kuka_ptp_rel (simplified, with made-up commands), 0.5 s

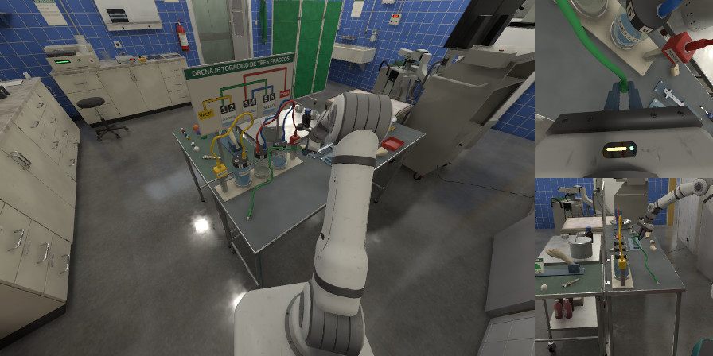R joints 18 35 86 24 41 -107, 715 -154 175, 40 15 -91, 88 -32 34, 14. Torso joints 505. Base. Camera 6 139 700, 72 -10 -69, -14 -99 0

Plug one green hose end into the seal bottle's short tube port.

PTP_REL {A1 -4.28, A2 1.46, A3 -3.40, A4 25.47, A5 -0.01, A6 13.58}
GRIP(0.2)
